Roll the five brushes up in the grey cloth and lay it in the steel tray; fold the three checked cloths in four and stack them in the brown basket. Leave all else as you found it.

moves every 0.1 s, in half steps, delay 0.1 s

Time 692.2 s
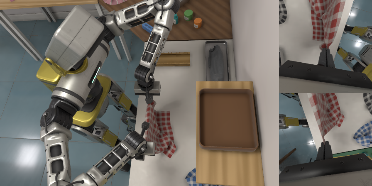C561 R462768314501600507600500491002e414689261 L468770376499600493401500510002e498682437

R470526502 L469526505
R470526502e484530491 L471524504
R470524502e481532490 L471524504
R471524502e485520492 L471526504
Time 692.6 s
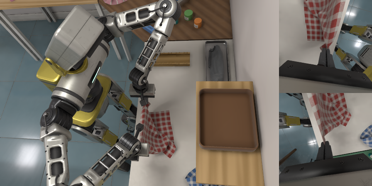C561 R454775314501600507600500491002e410695259 L460776377499600493401500510002e499687430

R474524502 L472524503
R477522503 L477520503
R480516501e485516492 L481516503
R487510500e486522494 L486512503
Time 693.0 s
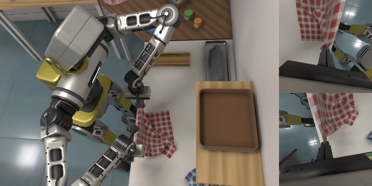C561 R449779315501600507600500491002e407698258 L455781378499600493401500510002e499691425

R491506500 L492508502
R496504500
L500500500
hold
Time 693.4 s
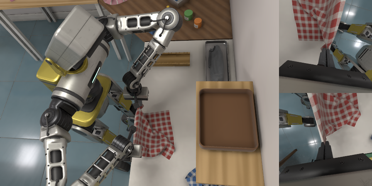C561 R447781315501600507600500491002e406700257 L453783378499600493401500510002e499692424

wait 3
R500498500 L500498500
R499494498 L498496501
R499490498 L498494501
R500488500 L498490501
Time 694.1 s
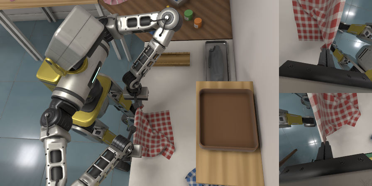C561 R447780315501600507600500491002e406699257 L453782378499600493401500510002e499691424

R500484500 L498488501
R497480499 L498486501
R497476499 L498482501
R497476499 L498482501
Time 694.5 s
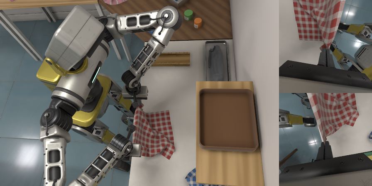C561 R447777315501600507600500491002e404698257 L453780378499600493401500510002e499690425

R500478500 L498482501
R499478498 L498482501
R499478498 L498482501
R498478501 L498484501e496482502
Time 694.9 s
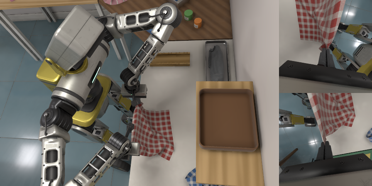C561 R447771315501600507600500491002e402696257 L453775378499600493401500510002e498686426

R498482501 L498486501
R499486498 L498490501
R499490498 L500494500500498500500
R500492500 L500496500
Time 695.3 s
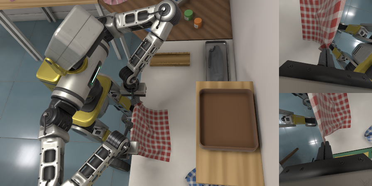C561 R446768315501600507600500491002e401695257 L452772378499600493401500510002e498684426

hold
hold
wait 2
R499504498 L500502500
R500508496 L499506498
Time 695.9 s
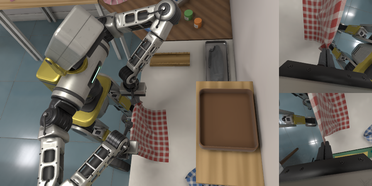C561 R446767315501600507600500491002e401695257 L452772378499600493400500509002e498683427

R501514493500498500500 L497512495
R501520493 L496518493500498500500
R503526492500496500500 L498524492500496500500
R503530489500494500500 L499528489500496500500
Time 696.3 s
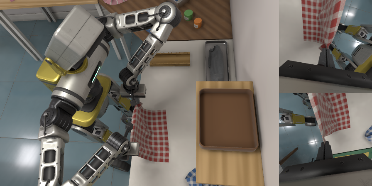C561 R446770314501600507600500491002e401696257 L452774377499600493400500509002e498685424

R505532488500494500500 L499528489500494500500
R509532491500496500500 L501528493
R513532495500496500500 L504528495499496498500
R516532496500494500500 L508528498500494500500
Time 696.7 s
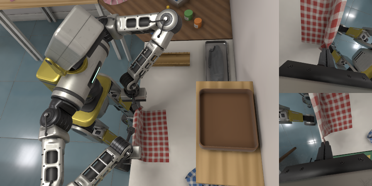C561 R448777312500600507600500495002e402699257 L452780375500600493400500505002e499690421

R519532497500494500500 L512528498502494499500
R522530500500494500500 L513526500500496500500
R525528500e531502506 L514524501500496500500
R525526500499496498500 L516524501e501510502
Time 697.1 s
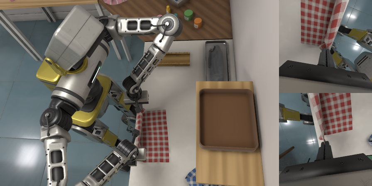C561 R452784311499600507600501500002e409701258 L454787374500600493400500501002e500696421

R527524499 L519522501500498500500
R530522500500498500500 L521518500500498500500
R532518501 L523516501
R534516500 L525516500
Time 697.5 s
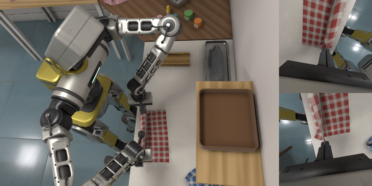C561 R458789311500600507600500501002e414702260 L458791374500600493400500499002e500697422

R533518498 L525516500
R531518499 L525516500
R531520499 L523518501
R531520499 L522518500
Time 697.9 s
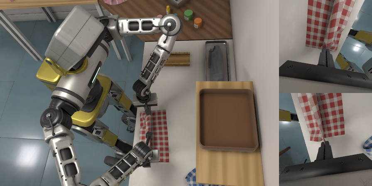C561 R465793311499600507600501501002e420705262 L463795374500600493400500499002e500699424

R530522500 L521518500
R527522499 L519518501e502520512
R522520500 L517516502e502526517
R516516501 L514514501e503522514
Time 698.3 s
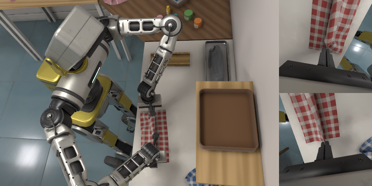C561 R472798311499600507600500501002e427708266 L468799374500600493400500499002e501703427

R512510501 L509510500
R507508501 L506506499
R504504498 L503502501
hold
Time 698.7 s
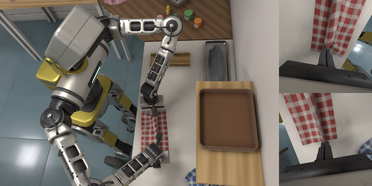C561 R474801312500600507600500501002e428709267 L470801374500600493400500499002e501705428

hold
hold
R502500499
R503502501 L500502500
R504504503 L501504502
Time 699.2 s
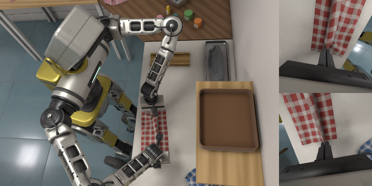C561 R474801312500600507600500501002e428709267 L470801374500600493400500499002e501705428

R505506502 L499504503
R507508501 L501506502
R508510503 L501506502e500520513
R509512504 L500508504500498500500e501524520
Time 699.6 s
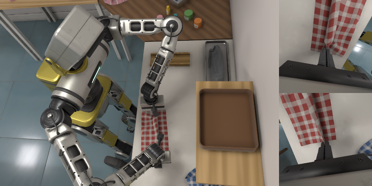C561 R476802312500600507600500501002e429710267 L470802375500600493400500499002e501705428

R511512503 L500508504e499520512
R510510502 L502508504
R510508502 L502506504
R508508503 L499506503
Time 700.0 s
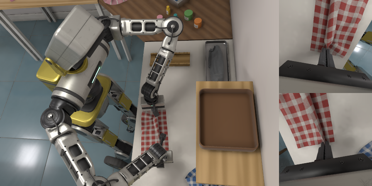C561 R478804313499600507600500501002e431711269 L471804375500600493400500498002e501709431

R505508502 L501504502
R504506500 L501504502
hold
R502502499
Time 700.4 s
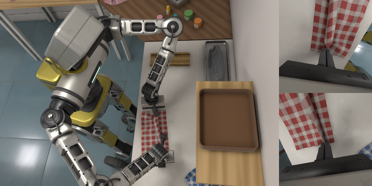C561 R479806313500600507600500501002e433713270 L471805376500600493400500498002e501710431

hold
hold
R503502501500500500510 L503500501500500500510
R504502500500500500513 L505500502500500500515
R509504500 L510502502
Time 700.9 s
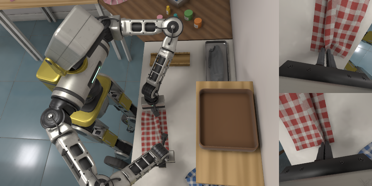C561 R480806313500600507600500501015e433713270 L471805376500600493400500498017e501710432

R512502501499498498509 L512502501500500500511
R512502501 L513500500
R512502501 L513500500
R510500502 L515500499
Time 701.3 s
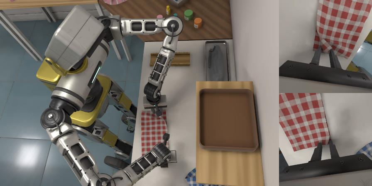C561 R482807313500600507600500502024e434713271 L473805376500600493400500498028e501710432

R512500501 L520502499
R512500501 L521502500
R512500501e511496508 L521500500
R511498499 L521500500
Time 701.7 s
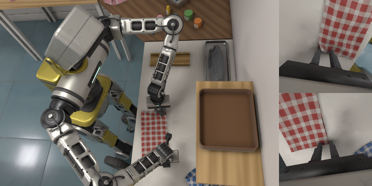C561 R484807313500600507600500502024e435714272 L478805376500600493400500498028e501709434

R511498499500500500503 L521500500498500501503e499506516
R512500501 L521500500
R512500501 L519500501500500500500
R511496499 L518496500
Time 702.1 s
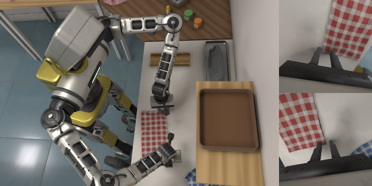C561 R487807313500600507600500502027e437713273 L482805376500600493400500498031e501710436

R509490500 L516492501
R507480501 L513482502
R504472500500500500503 L506474503500500500503
R503468501 L505470504
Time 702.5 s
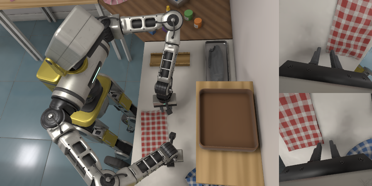C561 R489803313500600507600500502028e438713274 L485803377500600493400500498031e501708438

R503468501 L505472504
R502474499 L505476504
R502482499 L503484501
R501490502 L500492500
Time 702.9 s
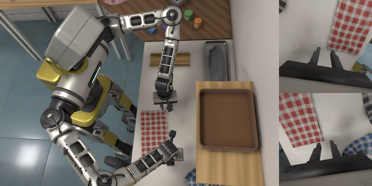C561 R489797313500600507600500502030e437709273 L486797377500600493400500498034e501704441

hold
R500500500
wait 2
R497500504500504500500 L500500500500504500500
R493498508500508500500 L500500500500508500500
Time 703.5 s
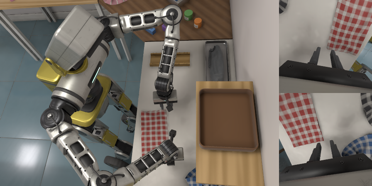C561 R489796313500600507600500502030e437709273 L486796377500600493400500499034e501703441

R488496515500514500500 L498498501499512498500
R483496523501520497503 L496498500499518498500
R477494530501526497500e499486498 L496498500499524498500
R473492535502530499500 L496498500499528498500
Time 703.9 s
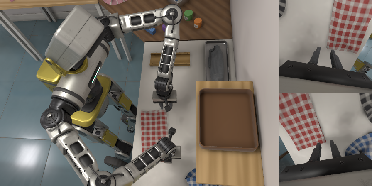C561 R486796317502600507599499489033e436707272 L485796377500600492401501510034e501703441

R470490538502532499500 L494498501499530498500
R469490539501536497500 L493498499501532497500e501490493
R469490539501536497500 L493498499501534497500
R467492540502536499500 L493498499499534498500
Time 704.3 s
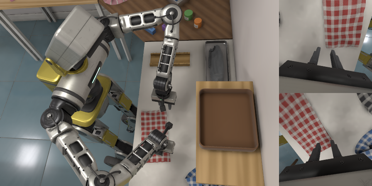C561 R480794325505600507595498468033e436706272 L484796377500600492405502530034e501702440

R468492542502536499500 L494500501499532498500
R470492541500536500503 L496500500499532498503
R470492541500536500500 L496498500499532498500e500486491
R470494541501536497500 L494498501499532498500
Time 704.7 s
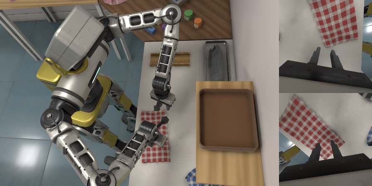C561 R472792335508600505580497441036e438707274 L483795377499600492417504556037e501700439

R471496543501536497500 L495502498499534498500e500506500
R472500546502536499500 L495504498499534498500e499526507
R474504550500536500500 L497506499500532500500
R475506552500536500500 L497508499500532500500
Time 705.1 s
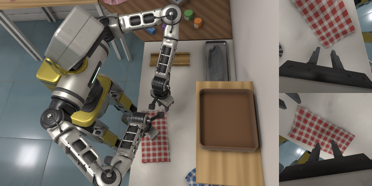C561 R467791343511599504564496423036e441709277 L482796377499600491432505573037e501701440

R478508552499534498500 L497512499500532500500
R479510554499534498500 L496512497500532500500
R479512554500536500500 L496512497500532500500
R478512552500536500500e528530553 L496512497500532500500
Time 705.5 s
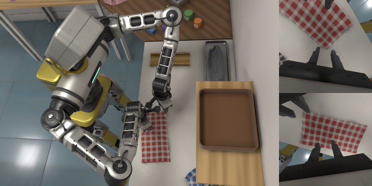C561 R462793355512599500542495409036e449716286 L481798377496600492451505587037e501703438

R478512552499536498500 L496512497500534500500e502512495
R480514551501534497500 L499512498500534500500e499522503
R483518550501530497500 L499512498500532500500e500520504
R486522546500524500500 L499512498500528500500e500510496
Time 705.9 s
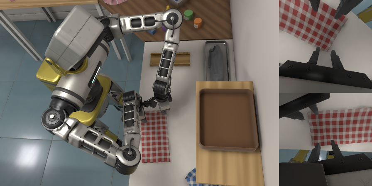C561 R457796366513599497516495401036e454723298 L481801376494600493475505597037e501705437

R490524537500516500500 L497510499500524500500
R493522526500510500500 L497508499500520500500
R496520518500506500500 L499506498500516500500
R498514510 L499504498500510500500
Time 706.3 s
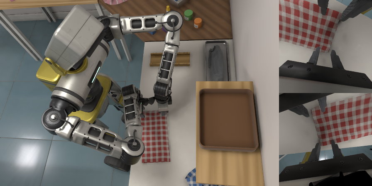C561 R455800374512599495502494400036e456730307 L480803376493600495494505600037e501707436

R500508504
hold
hold
hold
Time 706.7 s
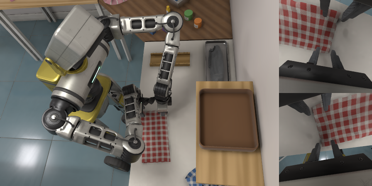C561 R455803376512599495501495400036e455731309 L480803376493600495498505600037e501707435

R500500500
R500502500 L502502499
R500506500 L501506497
R499510498 L499510498
R499512498 L499510498
R502514499497500499500 L499512498499500498500
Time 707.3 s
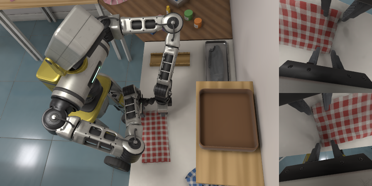C561 R454804376512599495501495400036e455732309 L480805376493600495498505600037e501708435

R502512499 L501512497
R499510498 L501510497
R499508498 L501506497
hold
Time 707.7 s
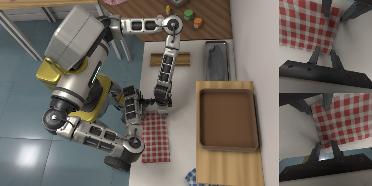C561 R455807375512599493501493400036e455733310 L480807375494600495498505600037e501710434

R500502500 L500502500
hold
hold
hold
L500500500500500500497
